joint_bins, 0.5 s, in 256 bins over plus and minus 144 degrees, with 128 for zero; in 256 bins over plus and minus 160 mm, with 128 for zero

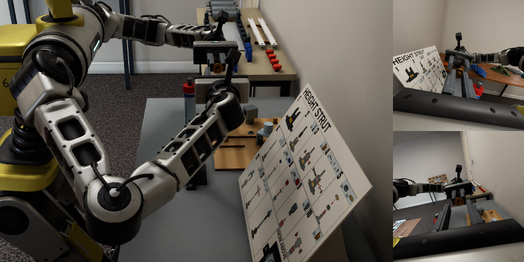R joints 47 53 -50 117 -38 39 -68, 387 -32 291, 1 100 0, 100 -1 0, 37. L joints 56 54 -60 116 -31 37 -73, 388 21 289, -1 -100 -1, -100 1 0, 15. Torso joints 335. Base. Camera 308 -1038 669, 3 89 -46, 100 -3 0

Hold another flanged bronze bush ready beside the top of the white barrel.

128 128 128 128 128 128 128 86 128 127 127 128 127 127 128 0 128 128 128 128
